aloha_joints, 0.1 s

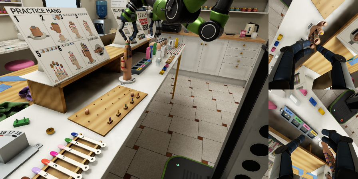R joints 16 5 119 -16 -87 -160, 496 -372 270, -1 0 -100, -76 65 1, 45, tips 0 -31 146, 12 31 147, -12 31 147. L joints -42 37 70 -39 -96 -109, 581 -140 269, 0 -1 -100, 80 60 -1, 14, tips 0 17 145, 12 -16 146, -12 -13 144. Torso joints 814. Base. Camera 171 727 433, 34 -82 -46, -92 -40 4
[-0.735, 0.648, 1.219, -0.678, -1.674, -1.899, 0.11, 0.000, 0.017, 0.145, 0.012, -0.016, 0.146, -0.012, -0.013, 0.144, 0.279, 0.086, 2.075, -0.273, -1.517, -2.791, 0.36, 0.000, -0.031, 0.146, 0.012, 0.031, 0.147, -0.012, 0.031, 0.147, 0.814, 0.000, 0.000, 0.000]

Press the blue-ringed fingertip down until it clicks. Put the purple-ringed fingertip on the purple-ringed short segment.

[-0.715, 0.548, 1.423, -0.691, -1.761, -1.957, 0.13, 0.000, 0.018, 0.145, 0.012, -0.017, 0.146, -0.012, -0.016, 0.146, 0.192, 0.097, 2.026, -0.275, -1.483, -2.779, 0.36, 0.000, -0.031, 0.146, 0.012, 0.030, 0.147, -0.012, 0.030, 0.147, 0.814, 0.000, 0.000, 0.000]
